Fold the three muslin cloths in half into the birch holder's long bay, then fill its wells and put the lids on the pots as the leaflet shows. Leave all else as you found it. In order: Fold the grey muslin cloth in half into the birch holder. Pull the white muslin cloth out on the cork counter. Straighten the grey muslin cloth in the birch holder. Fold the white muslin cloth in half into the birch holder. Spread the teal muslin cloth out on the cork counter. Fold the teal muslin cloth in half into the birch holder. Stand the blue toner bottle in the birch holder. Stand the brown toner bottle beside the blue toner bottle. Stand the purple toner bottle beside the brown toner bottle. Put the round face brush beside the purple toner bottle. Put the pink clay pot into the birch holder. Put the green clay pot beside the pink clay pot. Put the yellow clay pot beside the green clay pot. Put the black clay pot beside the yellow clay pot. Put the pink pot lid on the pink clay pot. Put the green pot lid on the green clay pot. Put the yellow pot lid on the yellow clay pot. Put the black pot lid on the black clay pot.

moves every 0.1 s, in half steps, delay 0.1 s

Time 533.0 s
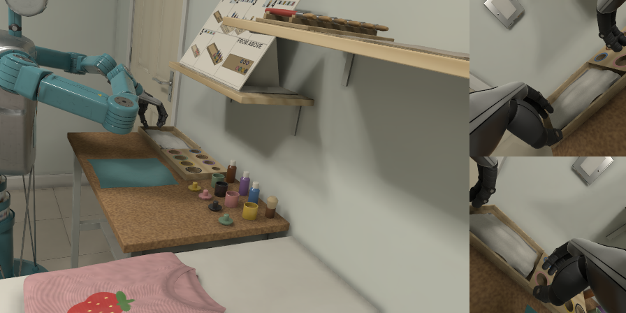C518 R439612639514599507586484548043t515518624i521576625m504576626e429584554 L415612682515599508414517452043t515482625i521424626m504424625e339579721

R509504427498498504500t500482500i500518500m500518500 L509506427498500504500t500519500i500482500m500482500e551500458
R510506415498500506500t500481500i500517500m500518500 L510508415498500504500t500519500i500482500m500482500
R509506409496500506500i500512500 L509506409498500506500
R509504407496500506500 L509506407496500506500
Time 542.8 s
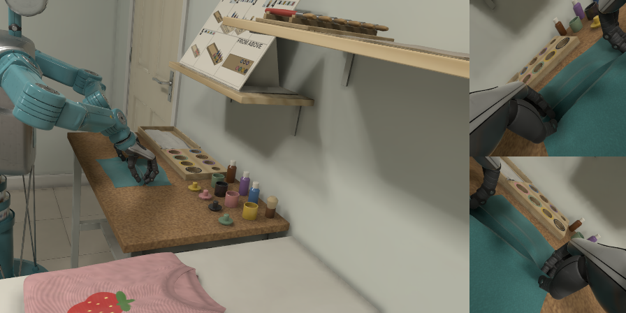C518 R445639570501600500587499549004t516542621i521558623m505563623e398569493 L422639613501600500412501452009t517459620i521443623m504426624e369587667

Ri500495499m500498500 Lt500498500i500502500
R498504498t500504499i500495499m500498500 Lm500505500
Rt500505499i500494499 L498508498t500498500i500502500
Rm500498500 Li500502500m500505500
R498506500t500506499i499493498m500498500 Lt500497499i500503499m500505499
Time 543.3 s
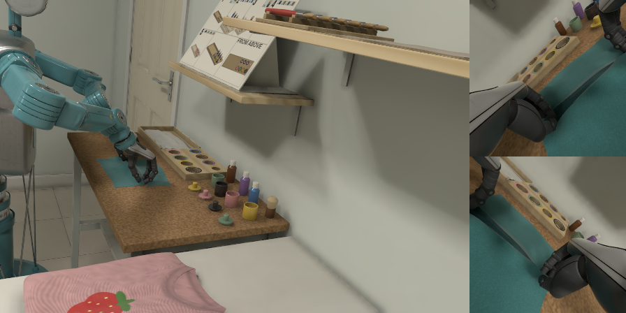C518 R445638570501600500587499549001t516542621i521556624m505560624e398568493 L423639613501600500412501452005t517457620i521445623m504428624e369587667

R498506500500500502500t500506498m500498500 L496506498i500503499m500505499
Rt500507498i499492498m500498500
Rm500498499 Lm500504500
R498504498m500498499 L498506498
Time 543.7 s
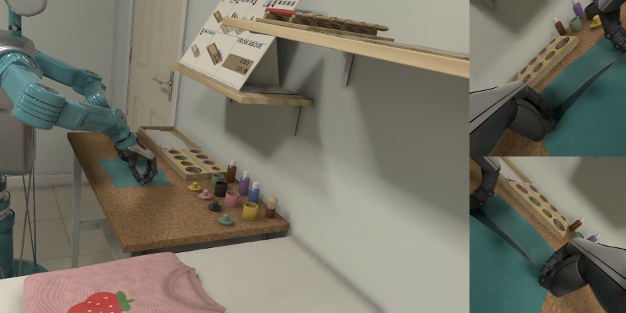C518 R445638570500600501587500549000t516543622i521556624m505559624e398568493 L422639613501600500412501452003t516456620i521445623m504431623e369587667

Rt501508497i500491497m500497499 Lt500497499m500503500
hold
Li500503499
Rt501509497 Lm500502500
Lt500496499
Lm500503500
R498502500 L496504500i499504499
R498500500 L496500500
